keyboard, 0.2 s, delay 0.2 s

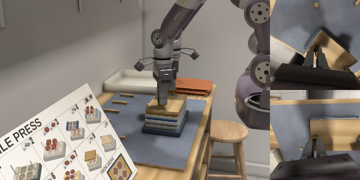R 142 411 1288, 0 100 1, -14 1 -99, 14. L 92 411 1132, 1 100 -1, -17 1 99, 14. Base. Camera 548, 0 31 95, 100 1 0

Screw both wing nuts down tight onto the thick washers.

R> x1 L> x1
